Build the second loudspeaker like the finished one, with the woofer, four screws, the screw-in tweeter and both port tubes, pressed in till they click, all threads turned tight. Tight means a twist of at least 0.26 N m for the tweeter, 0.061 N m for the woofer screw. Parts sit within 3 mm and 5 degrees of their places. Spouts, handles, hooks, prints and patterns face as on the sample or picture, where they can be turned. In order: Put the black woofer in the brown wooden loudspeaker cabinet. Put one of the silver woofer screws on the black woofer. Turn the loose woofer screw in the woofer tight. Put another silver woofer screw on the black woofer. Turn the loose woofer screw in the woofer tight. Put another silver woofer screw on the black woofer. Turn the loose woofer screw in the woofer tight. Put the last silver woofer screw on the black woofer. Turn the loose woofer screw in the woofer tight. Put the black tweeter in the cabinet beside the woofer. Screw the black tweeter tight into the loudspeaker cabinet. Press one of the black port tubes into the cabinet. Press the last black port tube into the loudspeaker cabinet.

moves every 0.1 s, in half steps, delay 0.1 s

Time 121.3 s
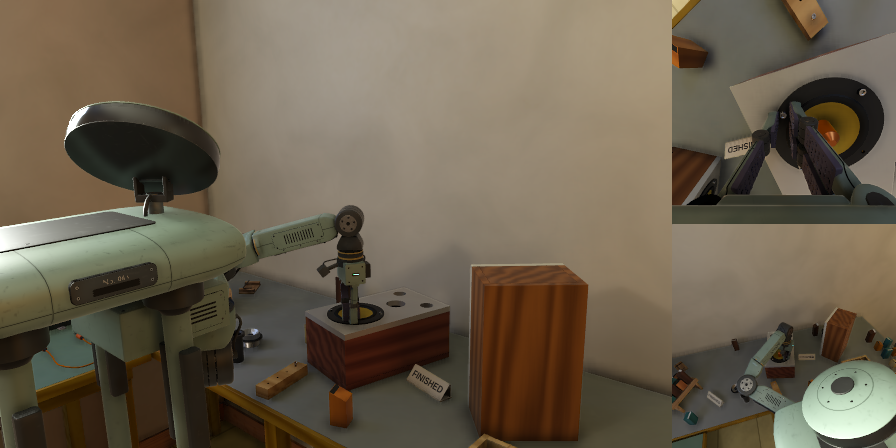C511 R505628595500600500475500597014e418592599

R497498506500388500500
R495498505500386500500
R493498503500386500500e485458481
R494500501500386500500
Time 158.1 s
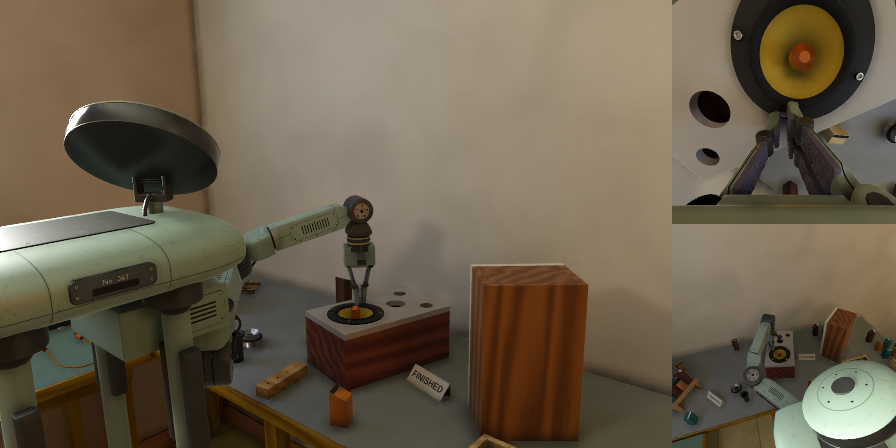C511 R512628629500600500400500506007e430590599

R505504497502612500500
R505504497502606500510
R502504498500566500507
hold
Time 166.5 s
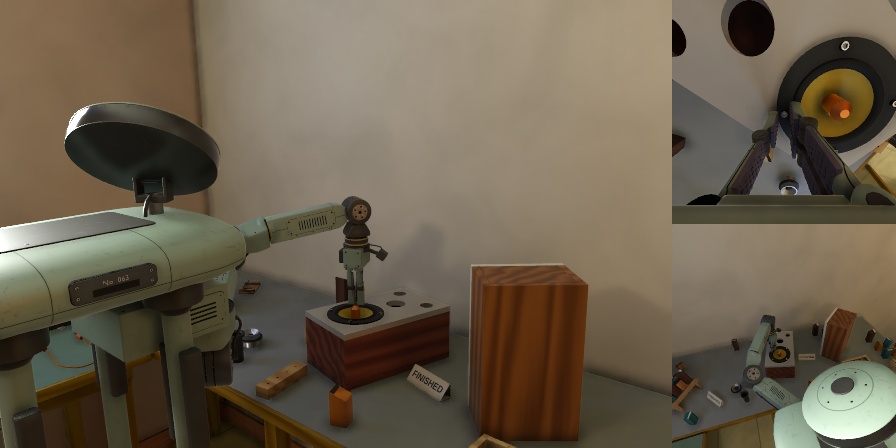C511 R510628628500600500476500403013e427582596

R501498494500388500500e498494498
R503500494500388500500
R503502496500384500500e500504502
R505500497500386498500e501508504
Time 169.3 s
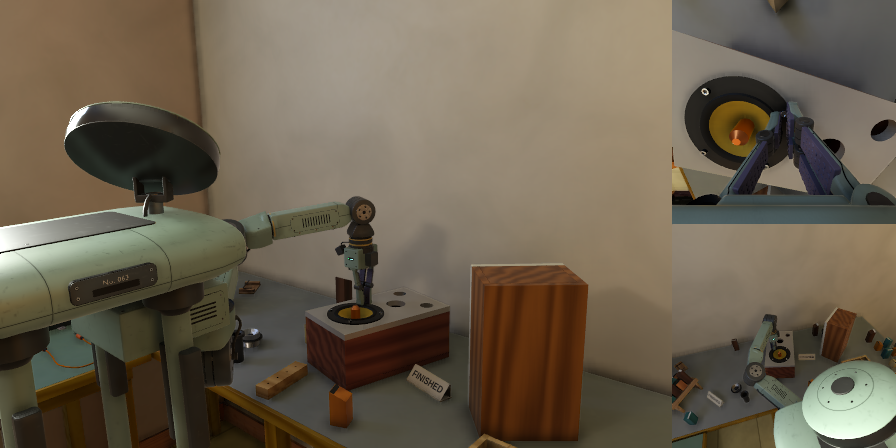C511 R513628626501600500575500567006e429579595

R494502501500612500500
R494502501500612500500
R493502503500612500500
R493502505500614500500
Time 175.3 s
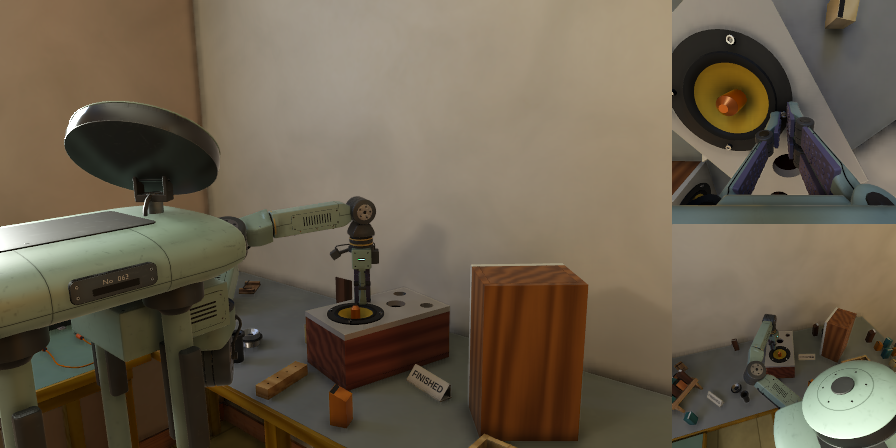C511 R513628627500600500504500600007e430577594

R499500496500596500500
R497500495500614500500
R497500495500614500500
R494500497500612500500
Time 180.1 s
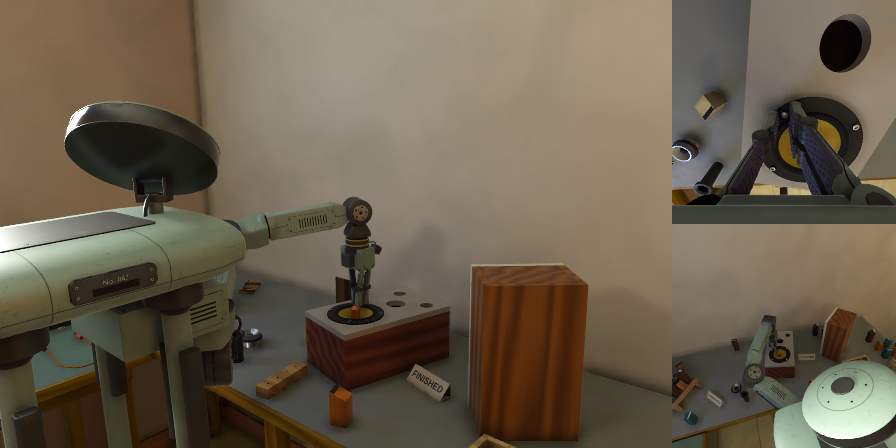C511 R510628626500600500574500433013e427579595

R507502497500392500500e505494497
R506500499500394500500e504508503
R506500501500394500500
R506502503500392500500e506500501
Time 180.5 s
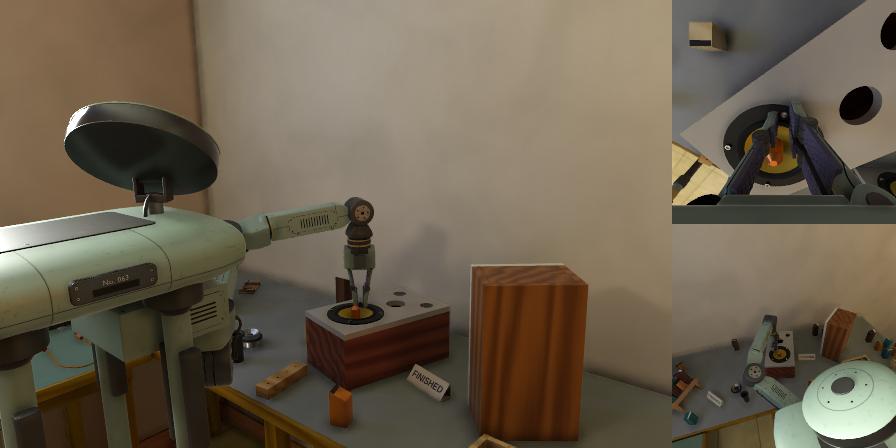C511 R512628626500600500600500507013e428580595

R506500503500400500493e504508503
R504500501500436500487
hold
R500500500
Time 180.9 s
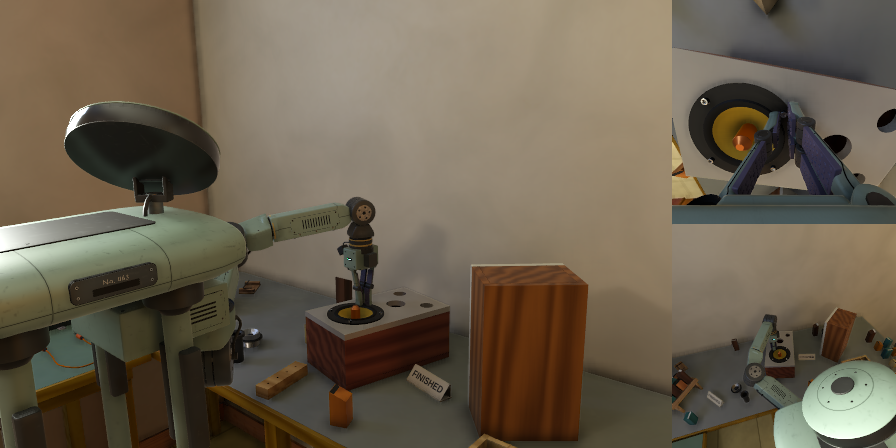C511 R513629626500600500574500567008e429580595

R500500500500500500500
hold
hold
hold
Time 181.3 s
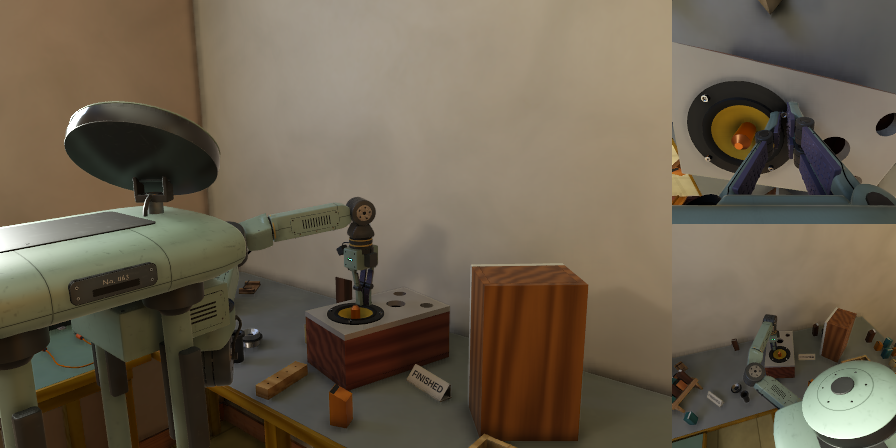C511 R513629626500600500573500569007e429580595

hold
hold
R498500500500548500500
R494500497500596500500
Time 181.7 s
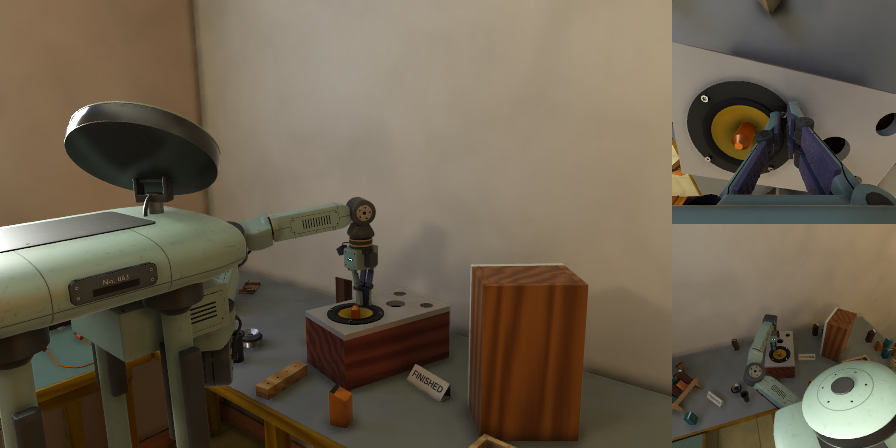C511 R513629626500600500573500569007e429580595

R494500499500614500500
R494500499500612500500
R494500501500614500500
R493500503500614500500
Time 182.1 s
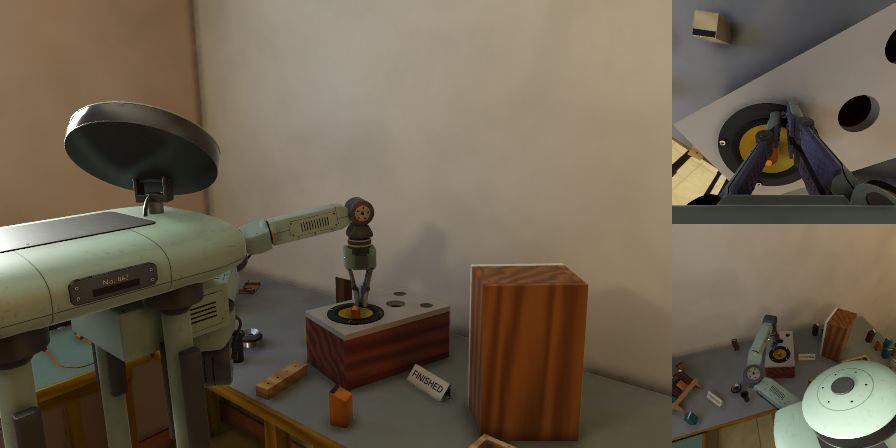C511 R512629626500600500600500497007e428584597

R495500503500616500500
R495500505500614500500
R497500506500612500500
R497500506500614500500
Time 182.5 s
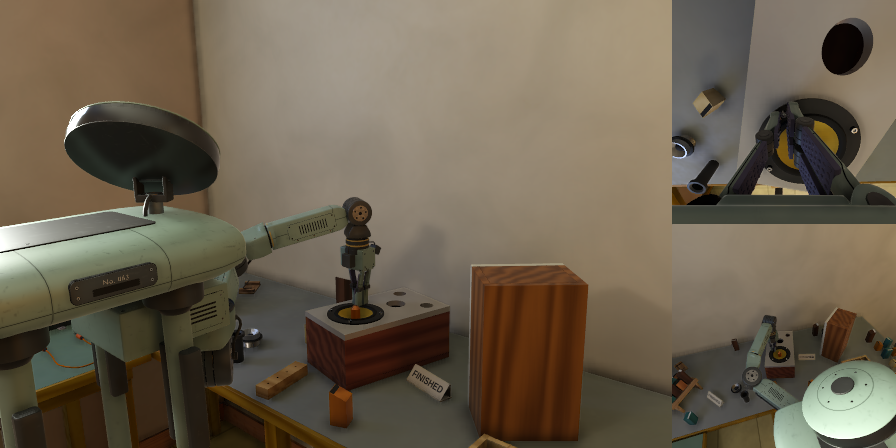C511 R510629626500600500562500422007e427588598

R499500508500616500500e500494498
R501500508500616500500
R501500506500614500500
R503500507500614500500
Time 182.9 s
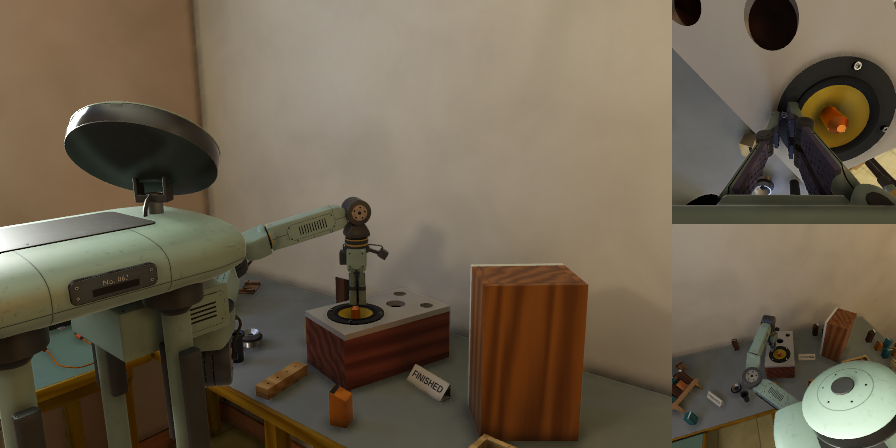C511 R510629628500600500480500402007e428589598

R503500505500614500500e505490497
R505500505500614500500
R506500503502616500500
R506500503500614500500
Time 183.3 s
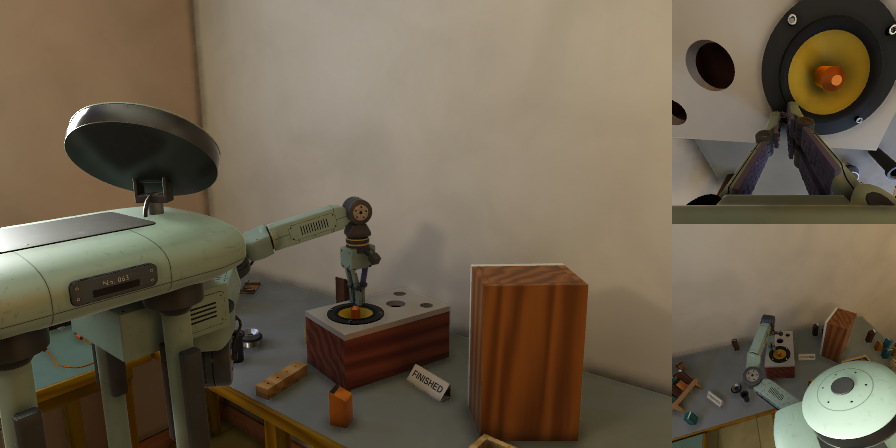C511 R511629629500600500413500451007e429590598

R506500501500614500500e503488496
R506500499500612500500
R506500499500616500500
R505500497500608500500
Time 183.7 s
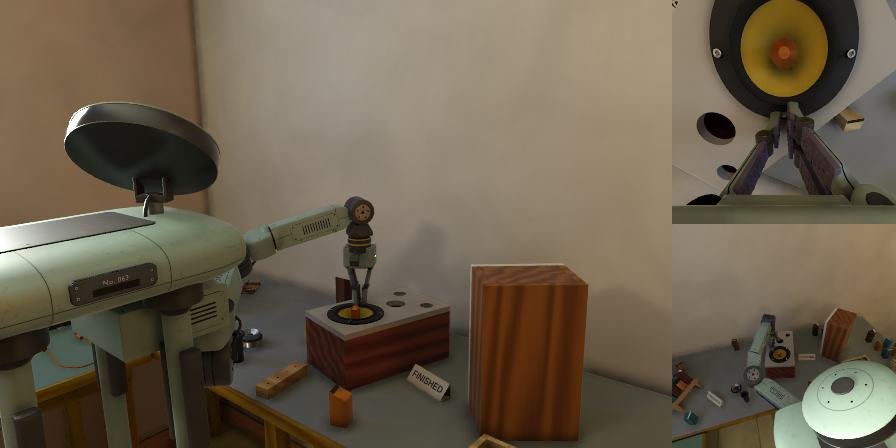C511 R512629629500600500406500534007e430589598

R502500498500566500500
R500500498500524500500
hold
hold
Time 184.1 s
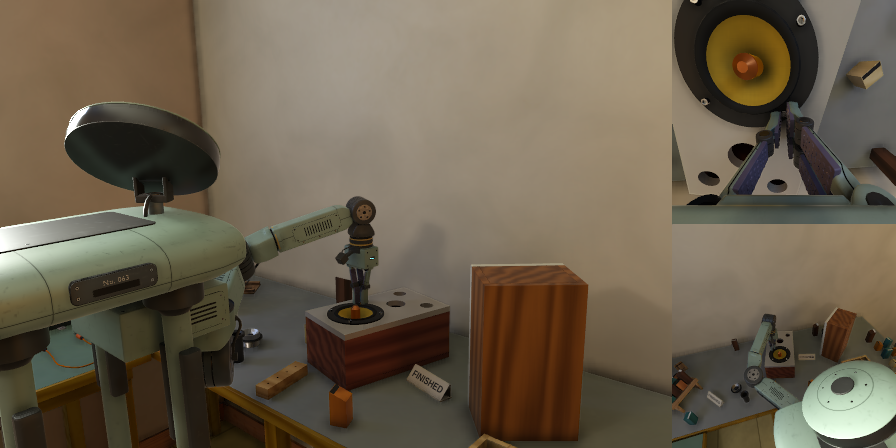C511 R513629628500600500435500576006e431591599

R498502500500500500510
hold
R500502500
hold
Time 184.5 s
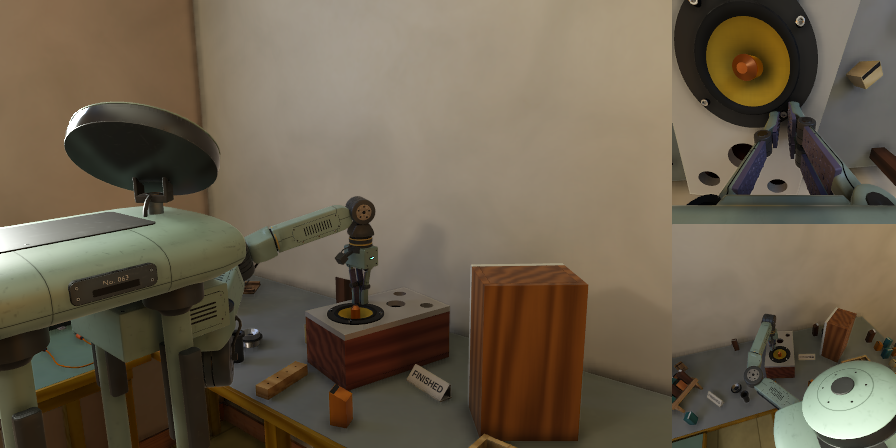C511 R513629628500600500435500576013e431591599

hold
hold
R498502502500462500497
R497502504500424500500
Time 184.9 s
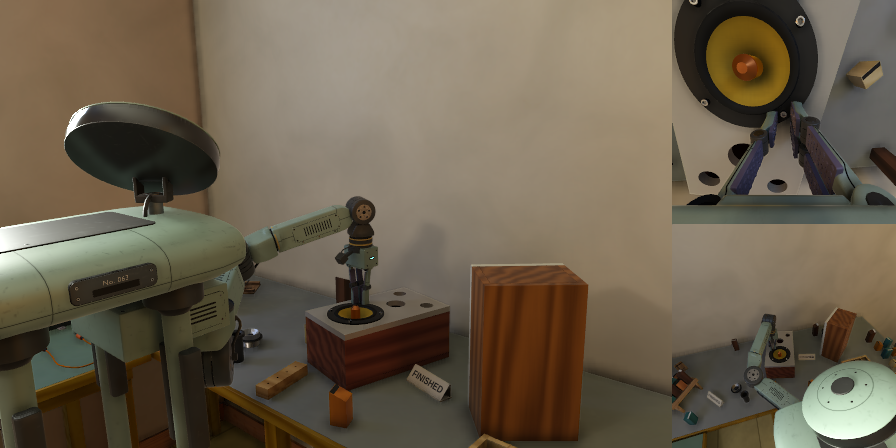C511 R513628628500600500435500576016e431591599

R495502503500410500500
R495502503500406500500
R495502503500406500500
R496502501500414500487
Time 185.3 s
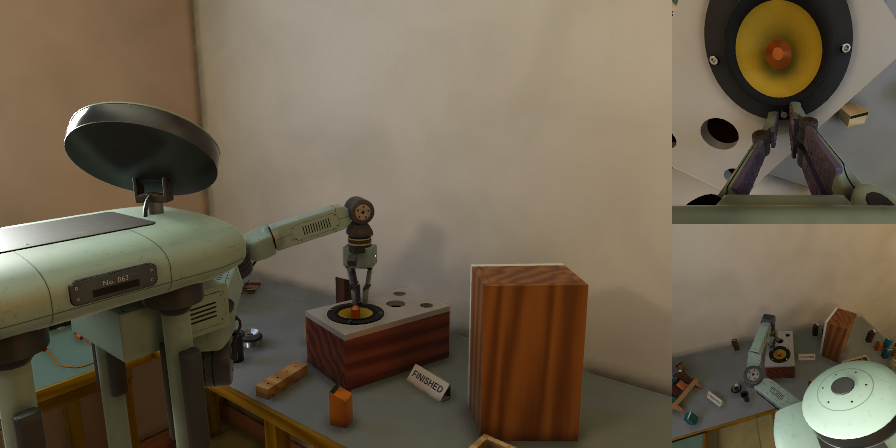C511 R512629629500600500403500524013e430589598

R496502499500448500500
R498500500
hold
R500500500500500500500
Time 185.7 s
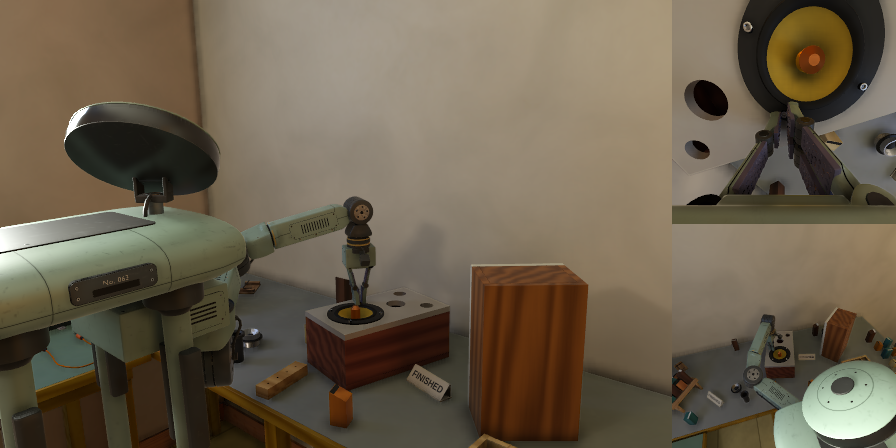C511 R511629629500600500402500482007e429588598

hold
hold
hold
R502500500500530500500
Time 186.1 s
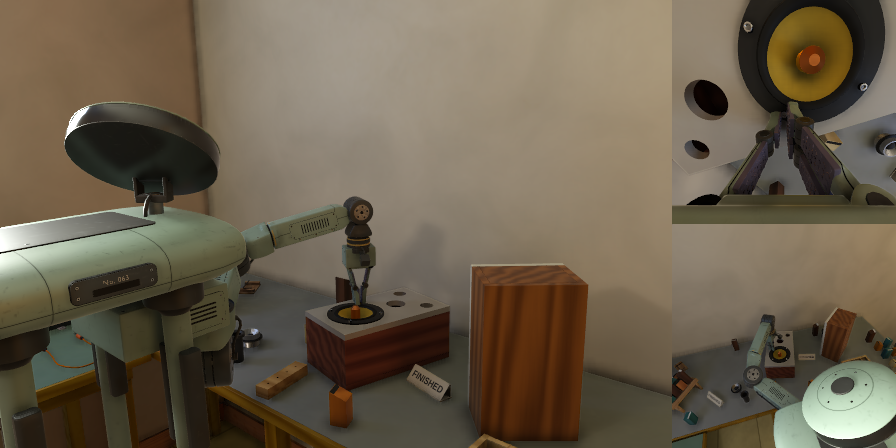C511 R511629629500600500402500482006e429588598

R504500501500558500500
R504500501500570500500
R504500499500566500500
R502500500500540500500
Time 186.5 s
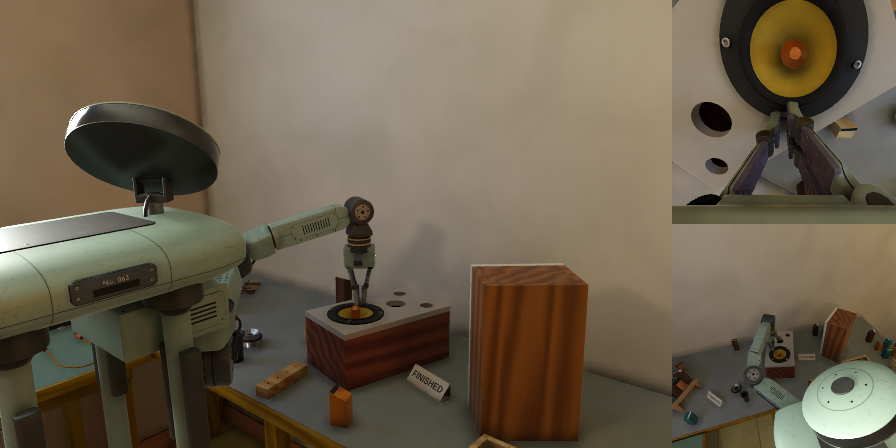C511 R512629629500600500401500517007e430589598

R500500500500516500500
hold
hold
R500500500500500500510
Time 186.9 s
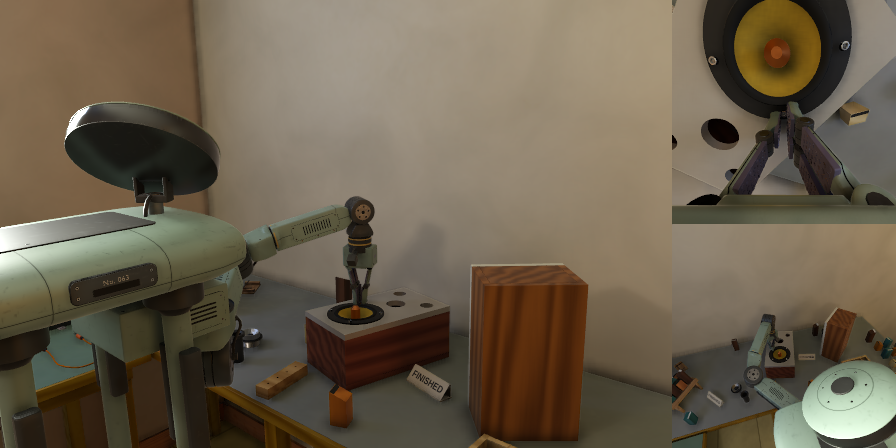C511 R512629629500600500406500534007e430590599

R500500500500500500509
hold
hold
hold
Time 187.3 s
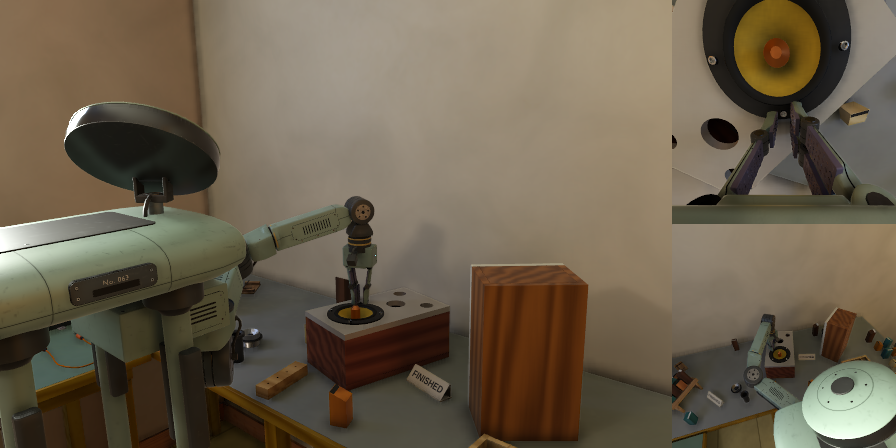C511 R512628629500600500406500534016e430590599

hold
hold
hold
R500502498
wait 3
R500486500500498500500
R496470501502494498540
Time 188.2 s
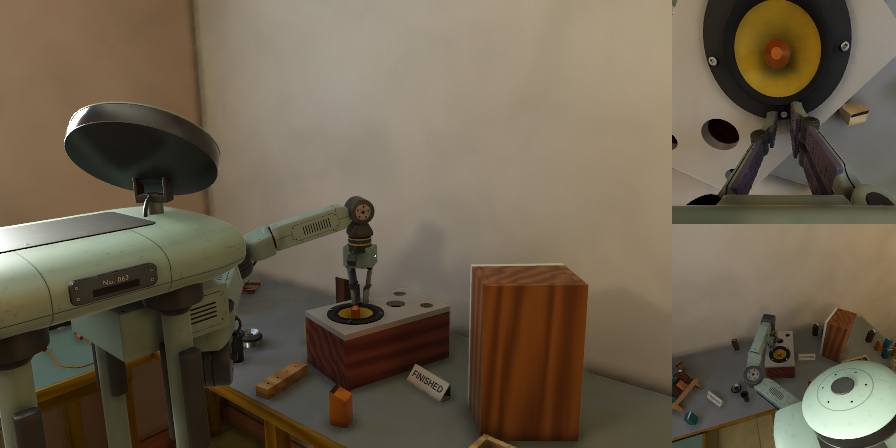C511 R512628629500600500406500534016e430590599

R474456508509478493540
R447456515516460489540
R421472525521446481540
R408490529524436478540
